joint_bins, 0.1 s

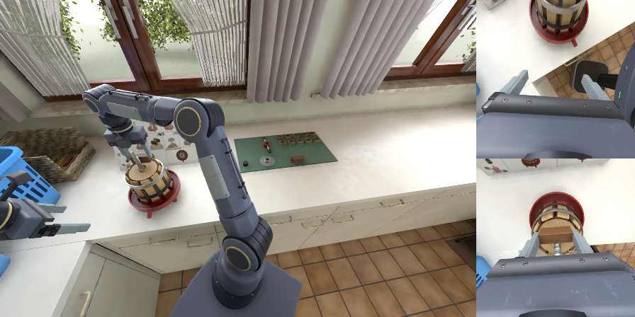R joints 0 35 11 60 -26 89 60, 562 -243 231, 0 0 -100, -77 -64 0, 65. L joints -10 35 16 76 -6 67 -61, 523 13 217, 3 -42 -91, -100 -8 0, 110. Torso joints 583. Base. Head -59 46. Camera 15 -69 664, 36 -59 -72, -86 -52 0

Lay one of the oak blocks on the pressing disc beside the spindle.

128 127 128 129 128 127 128 127 128 128 128 128 128 128 128 255 128 128 128 128 128 128
